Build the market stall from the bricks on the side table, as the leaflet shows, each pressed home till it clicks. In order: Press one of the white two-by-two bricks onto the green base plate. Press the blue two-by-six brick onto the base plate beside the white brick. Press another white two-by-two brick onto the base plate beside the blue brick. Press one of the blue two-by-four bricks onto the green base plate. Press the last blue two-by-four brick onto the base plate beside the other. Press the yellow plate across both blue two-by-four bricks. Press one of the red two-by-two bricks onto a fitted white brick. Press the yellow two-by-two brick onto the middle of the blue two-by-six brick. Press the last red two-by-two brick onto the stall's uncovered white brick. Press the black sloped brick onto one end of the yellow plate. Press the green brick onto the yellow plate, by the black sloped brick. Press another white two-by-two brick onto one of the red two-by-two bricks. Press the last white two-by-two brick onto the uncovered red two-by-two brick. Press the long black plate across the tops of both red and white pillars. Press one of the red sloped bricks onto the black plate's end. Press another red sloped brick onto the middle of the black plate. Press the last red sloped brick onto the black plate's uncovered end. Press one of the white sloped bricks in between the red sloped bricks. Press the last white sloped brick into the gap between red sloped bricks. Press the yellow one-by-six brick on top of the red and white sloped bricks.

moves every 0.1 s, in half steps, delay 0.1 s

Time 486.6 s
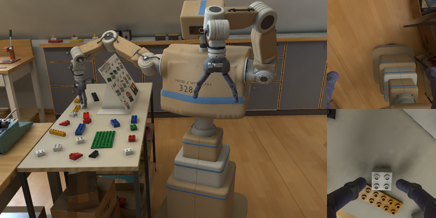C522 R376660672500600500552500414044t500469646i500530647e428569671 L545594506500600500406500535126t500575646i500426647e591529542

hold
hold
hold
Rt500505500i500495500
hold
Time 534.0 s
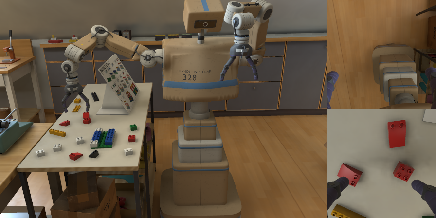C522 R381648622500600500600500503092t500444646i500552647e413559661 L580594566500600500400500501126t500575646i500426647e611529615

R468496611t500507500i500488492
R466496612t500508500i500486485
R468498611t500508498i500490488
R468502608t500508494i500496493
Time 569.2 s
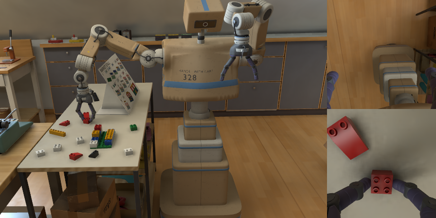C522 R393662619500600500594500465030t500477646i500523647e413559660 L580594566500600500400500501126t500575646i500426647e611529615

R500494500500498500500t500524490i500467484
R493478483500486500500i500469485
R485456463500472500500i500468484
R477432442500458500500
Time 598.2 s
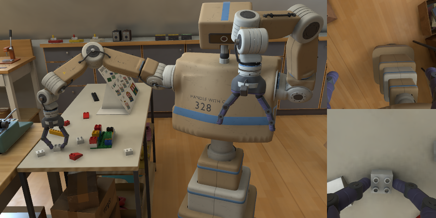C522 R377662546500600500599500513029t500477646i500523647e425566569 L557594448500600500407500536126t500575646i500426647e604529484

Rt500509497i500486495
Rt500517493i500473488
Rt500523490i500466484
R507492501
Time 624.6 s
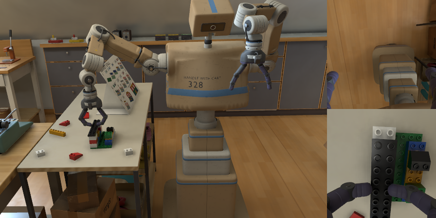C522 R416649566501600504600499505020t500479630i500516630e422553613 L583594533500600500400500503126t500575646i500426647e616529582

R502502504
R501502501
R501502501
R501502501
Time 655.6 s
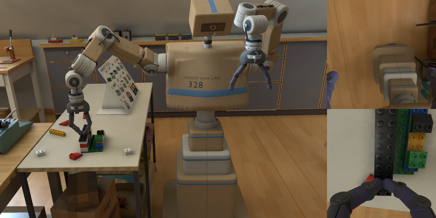C522 R408644542500600501600500509000t500494645i500508646e431553591 L583594533500600500400500503126t500575646i500426647e616529582

R503506503
R503506503
R503510503t500509496i500486493
R503514503t500517491i500475484
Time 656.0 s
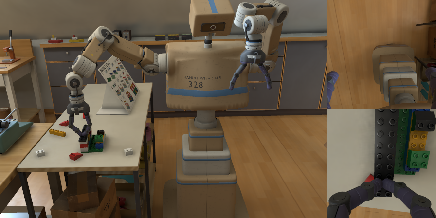C522 R408645542500600500600500509000t500494644i500508646e430553591 L583594533500600500400500503126t500575646i500426647e616529582

R503518503t500520489i500470480
R504522504t500520490
R506526503i500470481
Rt500495504i500499501
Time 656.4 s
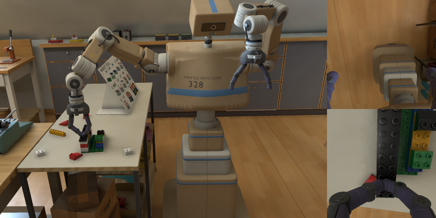C522 R407646542499600500600501509000t500497642i500507645e430554591 L584594533500600500400500503126t500575646i500426647e615529581

R507524504
R507514504t500492504i500499500
R506504505t500497502i500494497
R504496504t500499501
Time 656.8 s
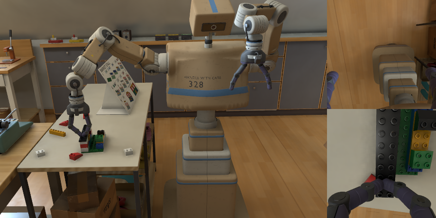C522 R408646542499600500600501509000t500495642i500507646e430554590 L584594533500600500400500503126t500575646i500426647e615529581

R504488504
R503480503t500500501
R502476504t500502500i500493497
R503484505t500503499i500492496
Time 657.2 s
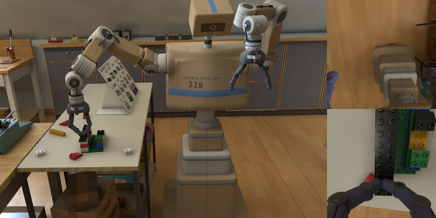C522 R408644542500600500600500509000t500493644i500506645e431553591 L583594533500600500400500503126t500575646i500426647e616529582

R503492503t500504499i500490496
Rt500501502i500498501
hold
R502498504t500491501i500508500
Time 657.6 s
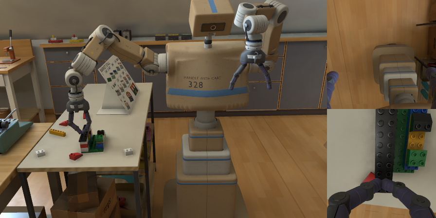C522 R408642542500600500600500509000t500493645i500506646e431552591 L583594533500600500400500503126t500575646i500426647e616529582

R502498513500498492500t500479500i500519499
R501500520501498484500t500478500i500522500
R500502524i500517500
R501502523501500496500
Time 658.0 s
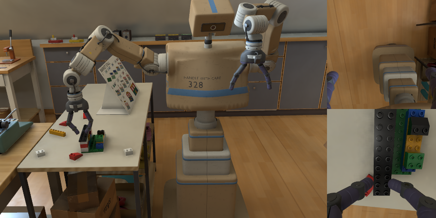C522 R408643544506600500599494510029t500476646i500521647e430553593 L583594533500600500400500503126t500575646i500426647e616529582

R504502522
R504502520
R502500518
R502498515
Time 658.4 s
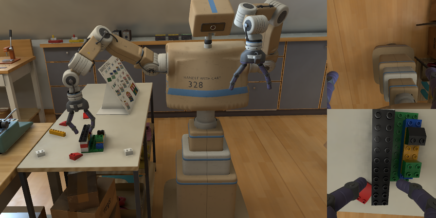C522 R408644548508600501599492510044t500470646i500530646e428553596 L583594533500600500400500503126t500575646i500426647e616529582

R502498510
hold
hold
hold
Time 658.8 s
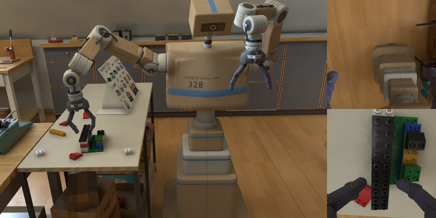C522 R408644550508600501599492510044t500470646i500530646e427553598 L583594533500600500400500503126t500575646i500426647e616529582

R503506503
R503518503
R503520503
R501516501
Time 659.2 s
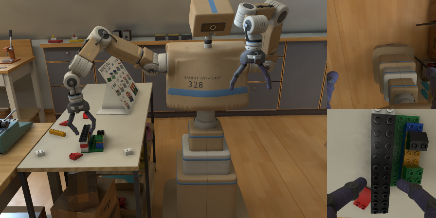C522 R408647550508600501599492510044t500470646i500530646e426554597 L583594533500600500400500503126t500575646i500426647e616529582

R501506501
hold
R503496503
hold
hold
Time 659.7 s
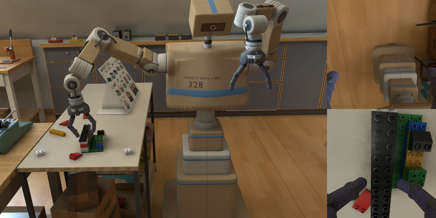C522 R408649550508600501599492510044t500470646i500530646e426555597 L583594533500600500400500503126t500575646i500426647e616529582

Rt500505500i500495500
hold
Rt500505500i500495500
Rt500505500i500495500
Rt500505500i500495500
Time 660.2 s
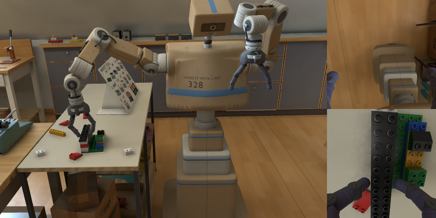C522 R408649550508600501599492510033t500475646i500525646e426555597 L583594533500600500400500503126t500575646i500426647e616529582

Rt500505500i500495500
Rt500501500i500499500
Rt500512495i500482493
Rt500524489i500466483
Rt500531483i500457474
Rt500530484i500457475
hold
Rt500529486
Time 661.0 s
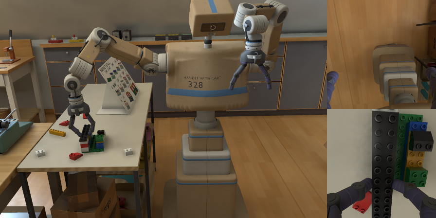C522 R408649550508600501599492510025t500481645i500522646e426555597 L583594533500600500400500503126t500575646i500426647e616529582

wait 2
R501498501499500501500
R501500501499500504500
R503500503499500510500
R503500503499500513500
R503500503499500513500
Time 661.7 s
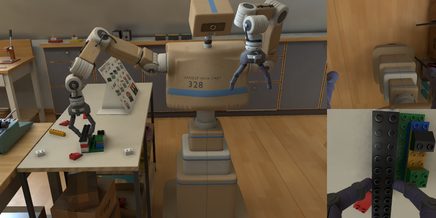C522 R408650550504600500599496510025t500481645i500522646e426555598 L583594533500600500400500503126t500575646i500426647e616529582

R500500503499500513500
R500498503498500509500
hold
hold
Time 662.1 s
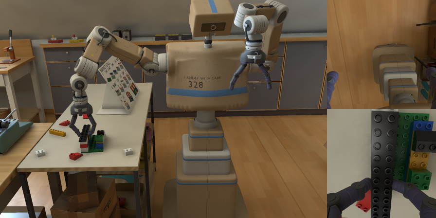C522 R408650549497600500599503510025t500480645i500521645e426553598 L583594533500600500400500503126t500575646i500426647e616529582

hold
R500500503500500508500
R500502503499500513500
R500502503498500514500t500531484i500459478
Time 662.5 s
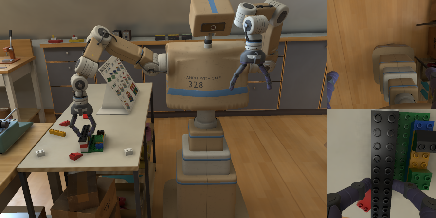C522 R408650549495600499599505510024t500479646i500520645e426553598 L583594533500600500400500503126t500575646i500426647e616529582

R500502503498500514500
R500500503499500510500
R500500503500500506500
hold
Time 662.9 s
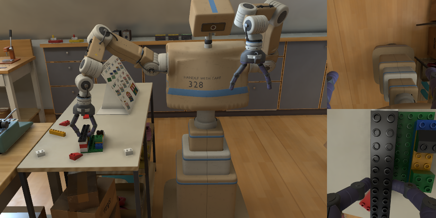C522 R408650549487599498599513510024t500479646i500520644e427552599 L583594533500600500400500503126t500575646i500426647e616529582

hold
R500502503499500507500
R499502504499500513500
R499502504501500514500
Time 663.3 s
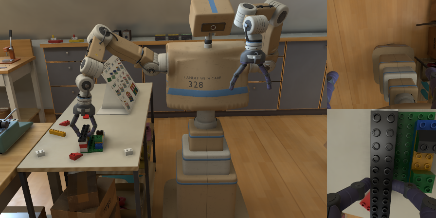C522 R408650549485599498598515510024t500479646i500520644e427552598 L583594533500600500400500503126t500575646i500426647e616529582

R500502503499500513500i500460480
hold
R502500504499500504500i500463478
Rt500518491i500473484
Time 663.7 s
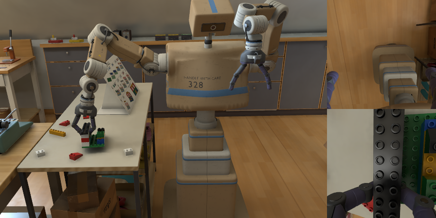C522 R407651549478598498597522510000t500494640i500504639e428551597 L583594533500600500400500503126t500575646i500426647e615529582

R503494503
Rt500519490
Rt500521488i500471481
hold
R503498503501500499500t500511494i500484491
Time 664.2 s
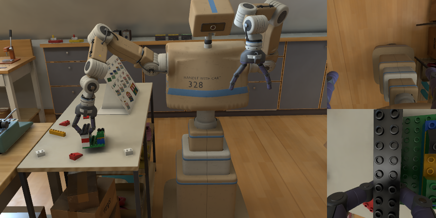C522 R407650549477597497597523510000t500494642i500504641e428551598 L583594533500600500400500503126t500575646i500426647e616529582

R501500501501500496500t500499500i500499500
R501502501501500490500t500498500i500502500
R500504503501500487500t500496500i500504500
R500504503501500487500t500489501i500513501
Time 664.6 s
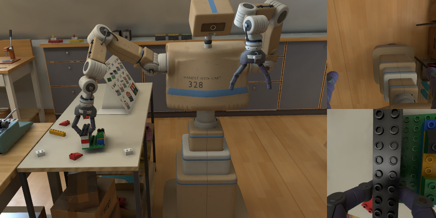C522 R407651549481598498598519510000t500491642i500505642e428552597 L583594533500600500400500503126t500575646i500426647e616529582

R500502503501500487500t500473503i500531504
R500500503501500487500t500469503i500537503
R501498501501500487500t500481502i500527502
R501496501502500486500t500494500i500509500
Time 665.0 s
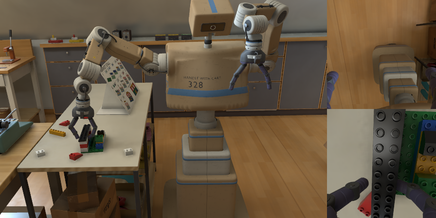C522 R407653550490600499599510510048t500467646i500532646e426554598 L583594533500600500400500503126t500575646i500426647e616529582

R500496503501500487500i500498501
R502494504500500492500t500501500
R503492503
hold
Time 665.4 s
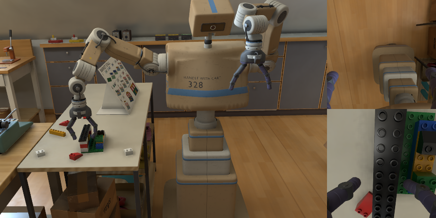C522 R407653550500600500599501510063t500461646i500540647e425556598 L583594533500600500400500503126t500575646i500426647e616529582

R501494501
R501494501
R503494503
R503494503
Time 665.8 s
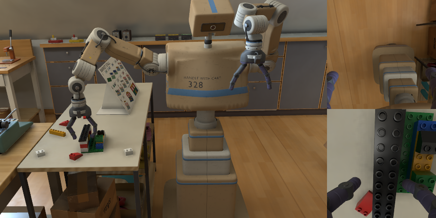C522 R407652549500600500599500510062t500461646i500539647e425555598 L583594533500600500400500503126t500575646i500426647e616529582

hold
hold
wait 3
R502492507501502493500t500510500i500490500
R502488513502502489500t500508499i500488498
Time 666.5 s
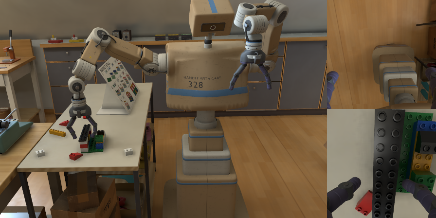C522 R407652549500600500599500510062t500461646i500539647e425555598 L583594533500600500400500503126t500575646i500426647e616529582

R502488515501500487500t500503500i500496500
R502488515501500487500t500503499i500495499
R501488514502502489500t500515497i500480495
R503488511501500490500t500503500i500498500
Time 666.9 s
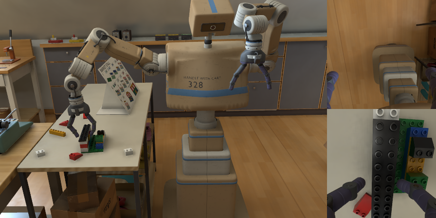C522 R407650552509600501599491509046t500468646i500531646e424556599 L583594533500600500400500503126t500575646i500426647e616529582

Rt500507499i500490498
R502496504t500495502i500508502
hold
Rt500495501i500508502
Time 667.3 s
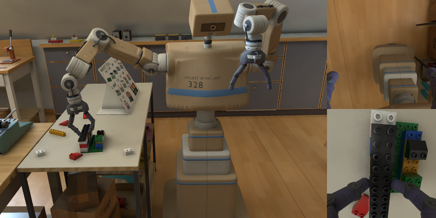C522 R408649553514599501599486509031t500475645i500522645e424556600 L583594533500600500400500503126t500575646i500426647e616529582

Rt500498500i500503501
hold
Rt500505500i500495500
Ri500494500
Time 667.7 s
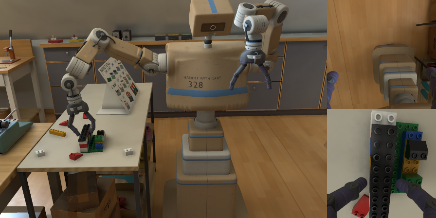C522 R408649553514599501599486509042t500470646i500529647e424556600 L583594533500600500400500503126t500575646i500426647e616529582

R500496503t500505500i500494500
Rt500505500i500494500
Rt500505500i500494500
Rt500501500i500498500
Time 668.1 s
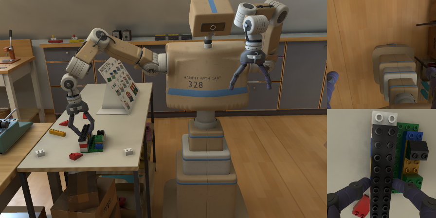C522 R407649553514599501599486509029t500477646i500522647e424556600 L583594533500600500400500503126t500575646i500426647e616529582

Rt500512496i500481493
Rt500523489i500465482
Rt500531484i500456473
hold
Rt500530485i500456473
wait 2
R503496503499500507500
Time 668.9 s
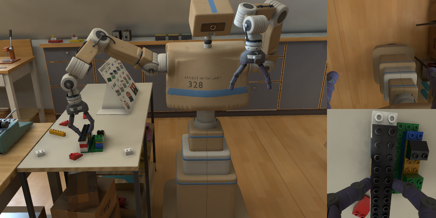C522 R407649553513599501599487509025t500479645i500521646e424556600 L583594533500600500400500503126t500575646i500426647e616529582

R504496504499500516500
R506496503500500518500
R504496501498500517500
R503498503498500511500
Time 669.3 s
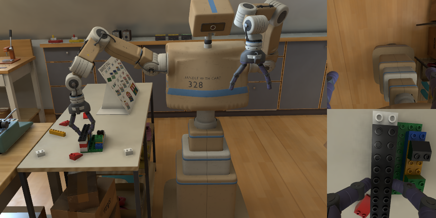C522 R408649553505600501599495509025t500479645i500520646e425554601 L583594533500600500400500503126t500575646i500426647e616529582

hold
hold
R503498503500500506500
R503498503499500513500
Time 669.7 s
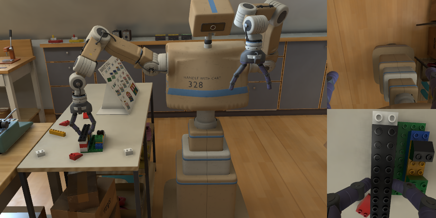C522 R407649553500600500600500509025t500479645i500520646e425554602 L583594533500600500400500503126t500575646i500426647e616529582

R504498501498500514500
R504498501498500514500
hold
Ri500458475
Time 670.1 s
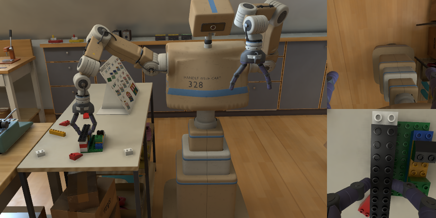C522 R408650553491600499599509509024t500478645i500519645e425552602 L583594533500600500400500503126t500575646i500426647e616529582

hold
R500496503
Rt500524489i500467484
R500496503501500493500t500509497i500488496
R500496503501500484500t500499500i500501500
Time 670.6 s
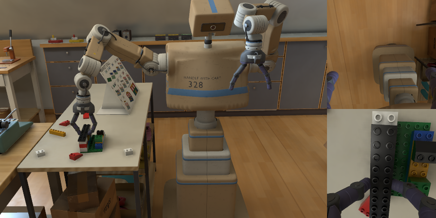C522 R408649553490600499599510509025t500478646i500519645e425552602 L583594533500600500400500503126t500575646i500426647e616529582

R499496501501500484500t500497500i500503500
R500494503501500487500t500497500i500503500
R500494503501500490500
R500494503501502493500
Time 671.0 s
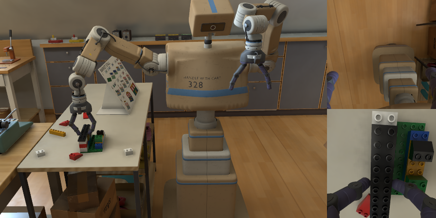C522 R407649553501600500600499509031t500475646i500523646e424554602 L583594533500600500400500503126t500575646i500426647e616529582

Ri500502500
hold
hold
Rt500504500i500497501
hold
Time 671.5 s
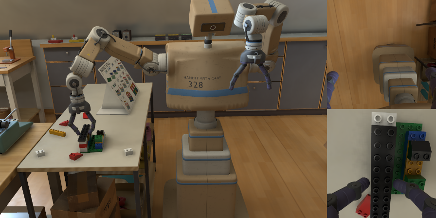C522 R407649553505600501600495508034t500474646i500525646e424554601 L583594533500600500400500503126t500575646i500426647e616529582

Rt500504500i500496500
Rt500499500i500495500
Rt500511496i500483494
Rt500524490i500467484
Rt500533483i500457473
hold
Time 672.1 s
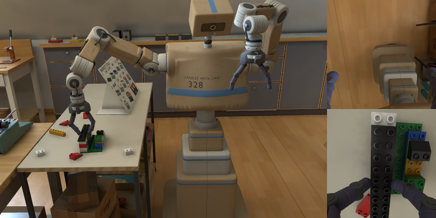C522 R407649553505600501600495508025t500478645i500520646e424554601 L583594533500600500400500503126t500575646i500426647e616529582

Rt500531484i500456473
hold
hold
R503496503499500510500
R503498503497500519500
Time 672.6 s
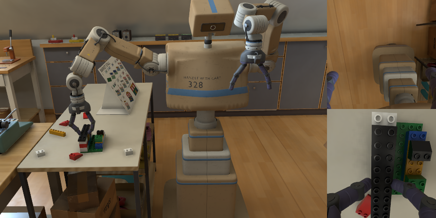C522 R407649553504600501600496508025t500479645i500521646e424554601 L583594533500600500400500503126t500575646i500426647e616529582

R506496503497500521500
R504498504498500523500
R503498503
Ri500458475
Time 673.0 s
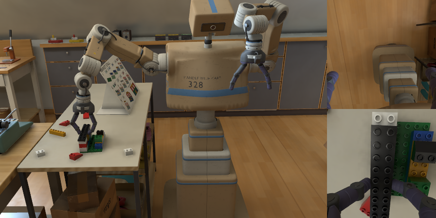C522 R407649553488599499599512508024t500479645i500519645e425552603 L584594533500600500400500503126t500575646i500426647e616529582

hold
hold
R503498503499500507500
R503496503498500514500
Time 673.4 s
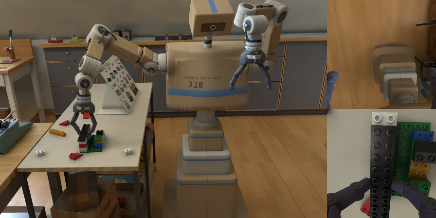C522 R407649553488599499599512508024t500478645i500519645e425552602 L583594533500600500400500503126t500575646i500426647e616529582

R503496503498500517500
R503496503499500516500
R503498503499500510500
hold
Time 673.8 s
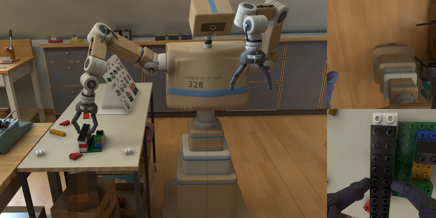C522 R407649553478597498597522508024t500478645i500519645e427550602 L583594533500600500400500503126t500575646i500426647e616529582

Rt500532484i500459477
hold
hold
R503498503499500510500
R506496503498500520500
